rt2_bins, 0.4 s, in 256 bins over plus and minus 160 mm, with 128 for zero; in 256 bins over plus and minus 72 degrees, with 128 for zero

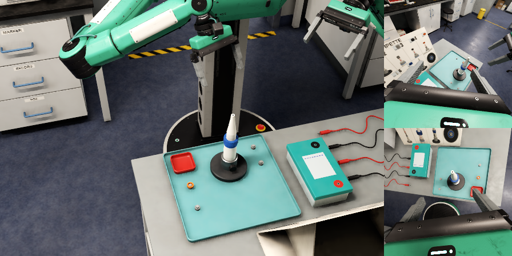R 455 -160 328, 40 23 -89, 35 -93 -8, 110. L 513 107 422, 54 -68 -49, -79 -61 -3, 110. Camera 1448 -444 1191, -67 14 -73, 20 98 0

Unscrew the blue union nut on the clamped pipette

0 125 130 117 122 126 119 0 128 128 128 128 128 128 0
